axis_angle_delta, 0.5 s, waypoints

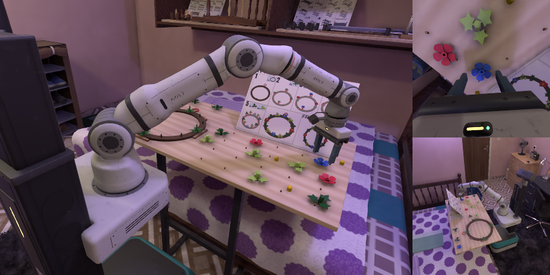R 548 -501 63, 0 0 -100, 62 79 0, 66. Base. Camera -304 -523 506, 75 46 -47, 54 -84 4

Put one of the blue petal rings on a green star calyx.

position: 0.1 0.0 -2.5; rotation: -0.66 -0.44 -0.61 0.2
base: 0.0 0.0 0.0
